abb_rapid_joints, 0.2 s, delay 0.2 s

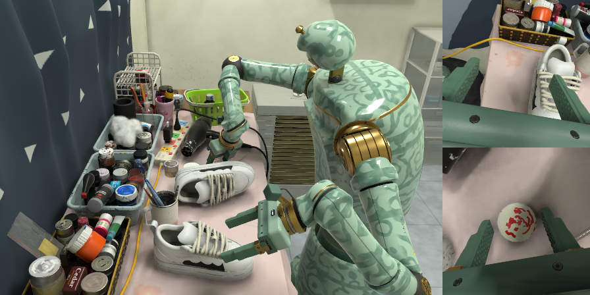R joints 114 26 -111 121 -149 117 113, 492 -156 17, 26 -37 -89, -82 -58 0, 62. L joints 2 47 57 137 -137 95 -24, 471 452 204, 86 -9 -50, -10 -99 0, 91. Torso joints 133. Camera 509 1079 770, -2 -87 -49, -100 1 2
T_ROB_R: MoveAbsJ [114.0,25.5,-111.4,120.6,-149.2,116.9,112.9], vmax, fine, tool0;
T_ROB_R: g_MoveTo 62.4;
T_ROB_L: MoveAbsJ [1.6,46.5,56.7,137.2,-137.3,94.6,-24.1], vmax, fine, tool0;
T_ROB_L: g_MoveTo 90.6;
Set_torso [133.2];

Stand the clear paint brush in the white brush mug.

T_ROB_R: MoveAbsJ [109.1,40.2,-96.2,130.8,-144.6,117.5,130.7], vmax, fine, tool0;
T_ROB_R: g_MoveTo 36.0;
T_ROB_L: MoveAbsJ [1.6,46.5,56.7,137.3,-137.3,94.6,-24.1], vmax, fine, tool0;
